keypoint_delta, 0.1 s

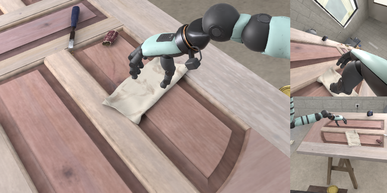R -44 626 769, -24 96 11, -89 -26 37, 55, tips 15 12 124, 24 82 125, 5 82 125, -14 82 122, -36 83 110. Base. Camera 1563, -6 66 75, 100 9 0

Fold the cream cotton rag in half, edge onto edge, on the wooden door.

R491503503501500500509505501t500504500i500497500m500497500r500497500l500498500
